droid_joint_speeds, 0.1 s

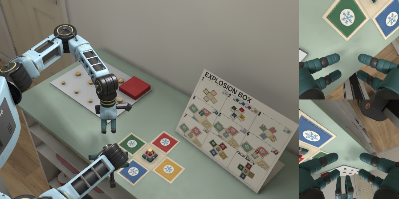R joints 87 11 -95 74 -60 67 34, 441 102 86, -30 48 -82, -91 -39 11, 36, tips 19 -27 111, 19 26 110, -19 26 110, -19 -26 110. L joints 107 74 -113 121 -83 74 -29, 405 255 81, 2 -18 -98, 27 -95 17, 30, tips 19 23 109, 19 -23 109, -19 -23 109, -19 23 109. Torso joints 633. Base. Camera 738 -625 1121, -14 72 -68, 98 19 0

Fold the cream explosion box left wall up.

[0.04, -0.19, 0.14, -0.19, -0.94, 0.59, 0.13, 0.67, 0.000, 0.000, 0.000, 0.000, 0.000, 0.000, 0.000, 0.000, 0.000, 0.000, 0.000, 0.000, 0.08, -0.01, -0.01, 0.00, 0.05, 0.04, 0.00, 0.73, 0.000, 0.000, 0.000, 0.000, 0.000, 0.000, 0.000, 0.000, 0.000, 0.000, 0.000, 0.000, -0.019, 0.000, 0.000, 0.00]
